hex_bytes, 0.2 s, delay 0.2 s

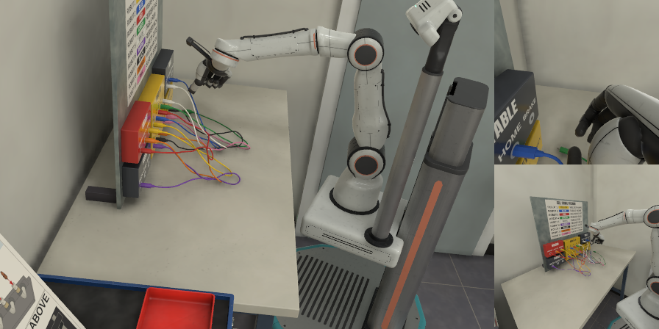R -105 789 1670, -47 87 15, 24 -4 97, 8, tips 24 46 155, 25 88 157, 9 61 105, -14 57 94, -31 55 85. Base. Camera 918, 6 55 84, 99 -11 0

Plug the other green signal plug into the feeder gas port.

7758849BC81180782DF17800800800800800800800800800800800800800800800800800800
